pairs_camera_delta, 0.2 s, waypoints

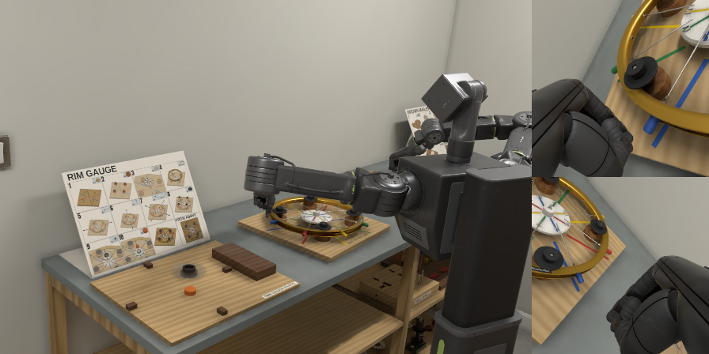R 451 -2 2009, -6 95 31, -82 -23 52, 0, tips 18 38 68, 15 41 105, 5 36 62, -8 34 56, -18 31 46. L 4 125 1904, -7 95 31, 10 32 -94, 0, tips 20 -39 69, 14 -43 105, 5 -37 62, -9 -34 56, -18 -32 46. Base. Camera 787, 7 -95 -31

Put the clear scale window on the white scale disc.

R: position x=+0 y=+0 z=+0 thumb thumb_x=+0 thumb_y=+0 thumb_z=+0 index index_x=+0 index_y=+0 index_z=+0 middle middle_x=+0 middle_y=+0 middle_z=+0 ring ring_x=+0 ring_y=+0 ring_z=+0 little little_x=+0 little_y=+0 little_z=+0 | L: position x=+0 y=-5 z=-2 rotation rx=-0.1 ry=+0.0 rz=+0.0 thumb thumb_x=+1 thumb_y=-1 thumb_z=-1 index index_x=+0 index_y=+0 index_z=+0 middle middle_x=+0 middle_y=+0 middle_z=+1 little little_x=+0 little_y=+0 little_z=+0 | base forward=+0 left=+0 turn_left=+0.0
